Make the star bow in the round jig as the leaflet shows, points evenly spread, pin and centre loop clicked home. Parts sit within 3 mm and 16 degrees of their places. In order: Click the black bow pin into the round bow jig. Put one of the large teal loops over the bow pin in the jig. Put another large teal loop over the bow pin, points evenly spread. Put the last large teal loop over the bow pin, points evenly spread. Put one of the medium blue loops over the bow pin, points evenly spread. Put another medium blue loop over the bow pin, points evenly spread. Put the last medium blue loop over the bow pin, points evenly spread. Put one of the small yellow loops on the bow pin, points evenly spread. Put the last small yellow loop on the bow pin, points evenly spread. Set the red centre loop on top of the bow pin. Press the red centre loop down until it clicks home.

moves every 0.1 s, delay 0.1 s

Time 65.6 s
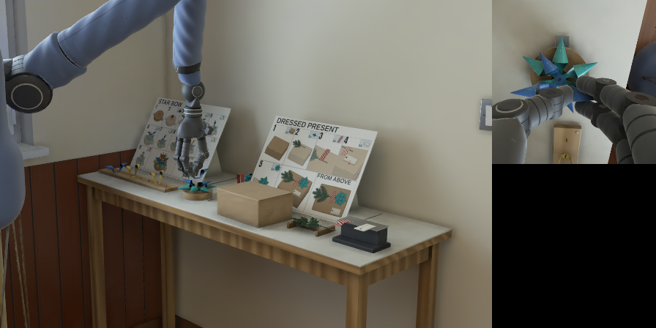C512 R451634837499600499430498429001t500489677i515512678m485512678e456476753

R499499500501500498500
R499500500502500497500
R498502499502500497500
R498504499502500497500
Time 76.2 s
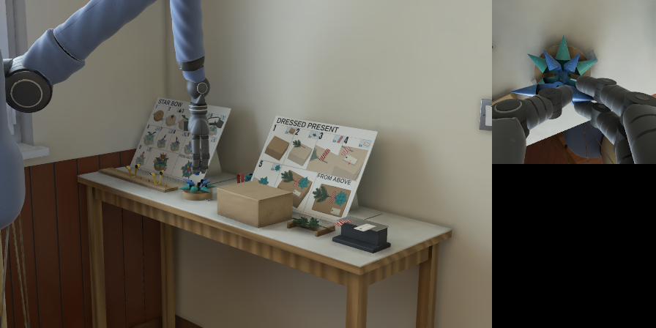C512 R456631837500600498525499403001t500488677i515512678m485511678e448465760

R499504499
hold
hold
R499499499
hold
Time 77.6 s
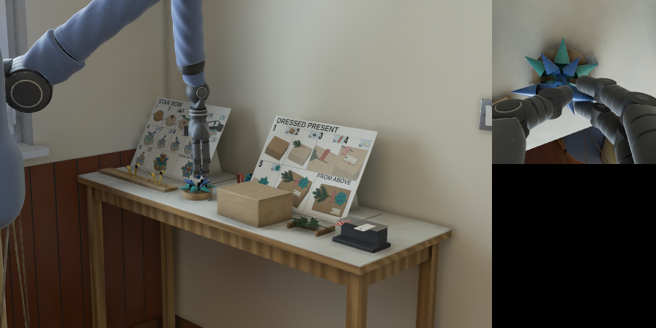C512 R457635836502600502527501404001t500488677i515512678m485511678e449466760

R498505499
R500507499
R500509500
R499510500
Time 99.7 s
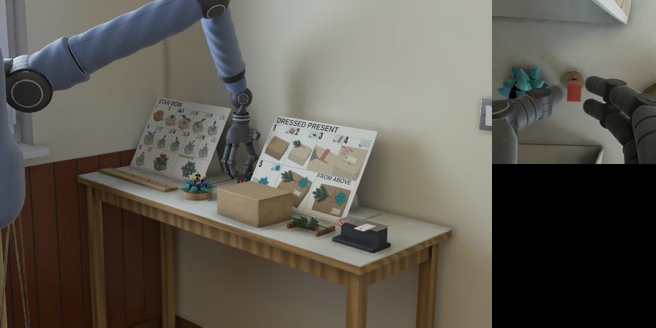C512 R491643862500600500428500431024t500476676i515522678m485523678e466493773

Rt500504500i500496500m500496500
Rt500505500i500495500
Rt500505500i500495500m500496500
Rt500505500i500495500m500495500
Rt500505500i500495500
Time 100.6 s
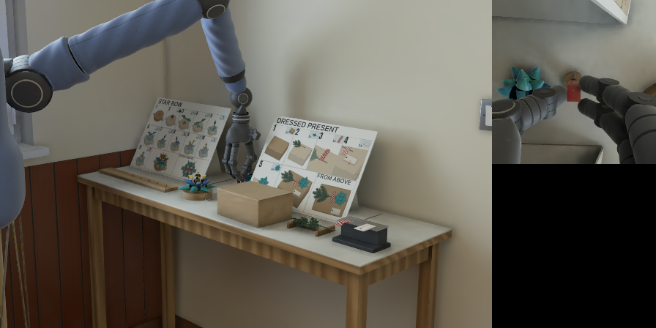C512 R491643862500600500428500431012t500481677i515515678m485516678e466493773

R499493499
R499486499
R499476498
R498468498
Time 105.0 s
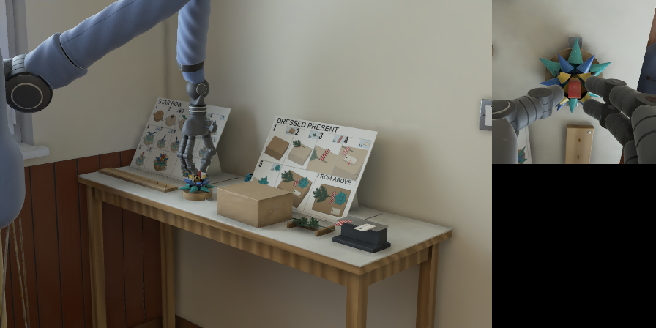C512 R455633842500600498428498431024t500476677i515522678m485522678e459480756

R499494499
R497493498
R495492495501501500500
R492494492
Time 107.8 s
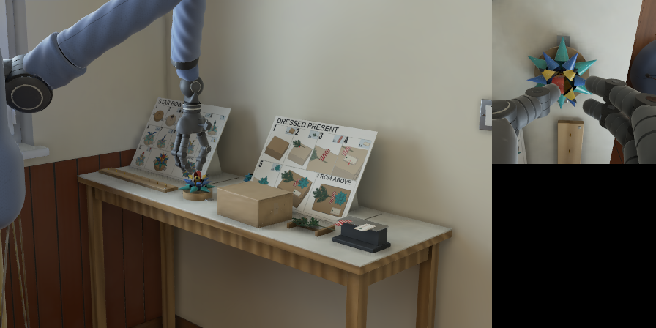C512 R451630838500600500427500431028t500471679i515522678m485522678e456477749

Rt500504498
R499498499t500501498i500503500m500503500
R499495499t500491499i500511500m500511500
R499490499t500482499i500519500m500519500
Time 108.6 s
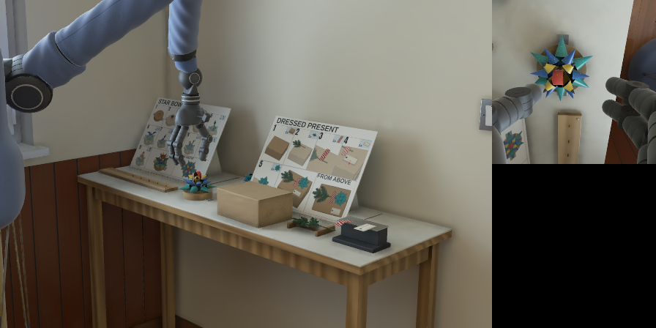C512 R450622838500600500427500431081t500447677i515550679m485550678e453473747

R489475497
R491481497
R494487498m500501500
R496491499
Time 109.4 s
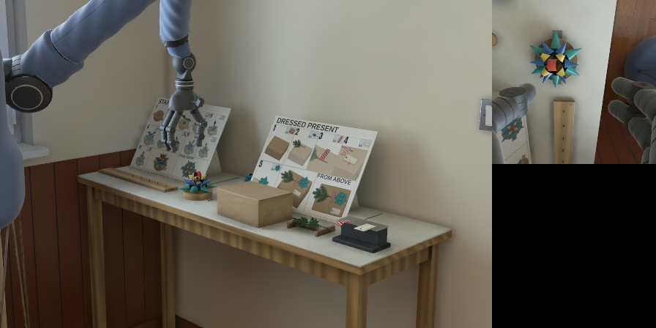C512 R445611836500600500427500431090t500443677i515555678m485555678e448467741

hold
hold
hold
hold
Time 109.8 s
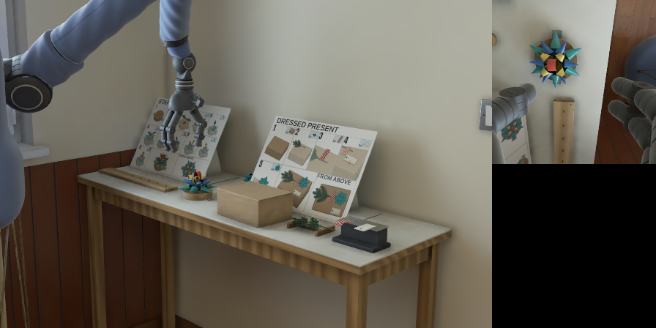C512 R445611836500600500427500431090t500443677i515555678m485555678e448467741

hold
hold
hold
hold
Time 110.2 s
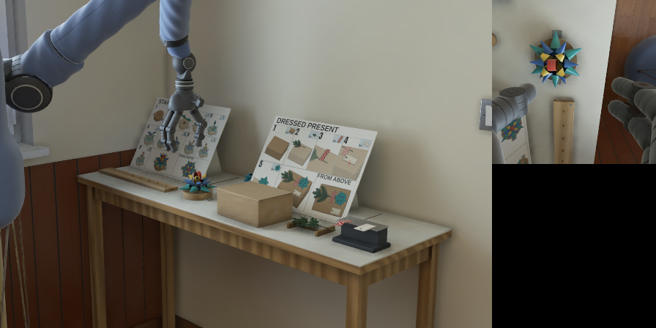C512 R445611836500600500427500431090t500443677i515555678m485555678e448467741

done
